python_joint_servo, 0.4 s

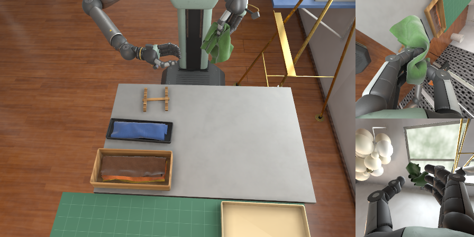R joints 72 60 -86 104 8 34 -10, 593 -66 1033, 23 97 10, -97 23 1, 40, tips 0 -30 145, 23 28 147, 0 28 147, -23 28 147. L joints 136 41 -101 94 -66 29 -67, 603 120 1183, 40 -46 -79, 58 -54 61, 0, tips 0 8 144, 23 7 143, 0 -8 150, -23 4 143. Torso joints 607. Base. Camera 1451 35 1870, -54 -7 -84, -7 100 -4
right.servo_j([1.257, 1.042, -1.500, 1.821, 0.144, 0.591, -0.173])
right.gripper.move(0.040)
right.move_thumb(0.000, -0.030, 0.145)
right.move_index(0.023, 0.028, 0.147)
right.move_middle(0.000, 0.028, 0.147)
right.move_ring(-0.023, 0.028, 0.147)
left.servo_j([2.366, 0.724, -1.766, 1.648, -1.153, 0.510, -1.164])
left.gripper.move(0.000)
left.move_thumb(0.000, 0.008, 0.144)
left.move_index(0.023, 0.007, 0.143)
left.move_middle(0.000, -0.008, 0.150)
left.move_ring(-0.023, 0.004, 0.143)
torso.move(0.607)
base.move(0.000, 0.000, 0.000)

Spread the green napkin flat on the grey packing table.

right.servo_j([1.218, 0.986, -1.475, 1.820, 0.201, 0.557, -0.171])
right.gripper.move(0.041)
right.move_thumb(0.000, -0.031, 0.145)
right.move_middle(0.000, 0.029, 0.147)
left.servo_j([2.374, 0.726, -1.792, 1.657, -1.126, 0.515, -1.368])
left.move_thumb(0.000, -0.007, 0.136)
left.move_middle(0.000, 0.008, 0.143)
left.move_ring(-0.023, 0.005, 0.143)
